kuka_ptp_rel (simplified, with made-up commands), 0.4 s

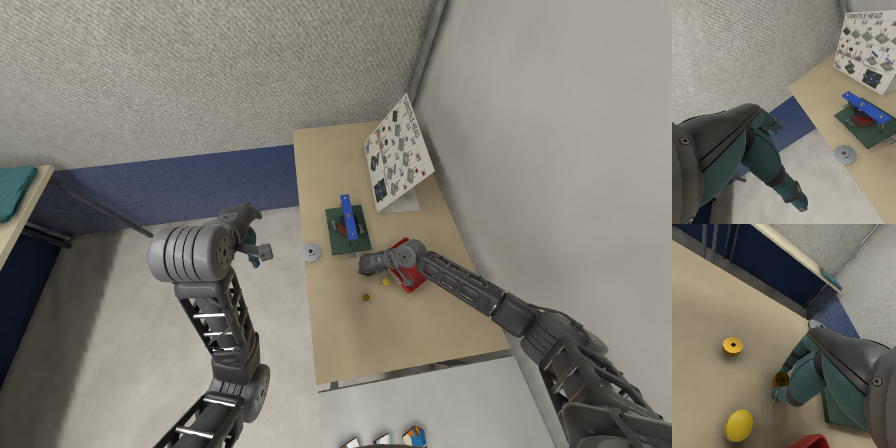R joints 20 42 -53 89 75 -46 -57, 423 -159 15, 0 0 -100, 22 98 0, 12, tips 15 27 125, 16 62 126, 6 45 63, -10 43 56. L joints 17 -7 -15 134 -13 -116 7, 451 140 380, 0 0 -100, -100 0 0, 96, tips 15 12 123, 21 -106 124, 4 -106 125, -13 -107 122. Torso joints 554. Base. Head -9 63. Camera 223 -9 848, 45 -7 -89, -15 -99 0

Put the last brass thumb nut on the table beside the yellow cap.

R: GRIP(27.2)
R: SET_thumb({thumb_x 0.0, thumb_y -19.2, thumb_z 0.2})
R: SET_index({index_x -0.1, index_y 20.9, index_z 0.2})
R: SET_middle({middle_x 0.0, middle_y -2.1, middle_z 3.0})
R: SET_ring({ring_x 0.0, ring_y -2.1, ring_z 4.0})
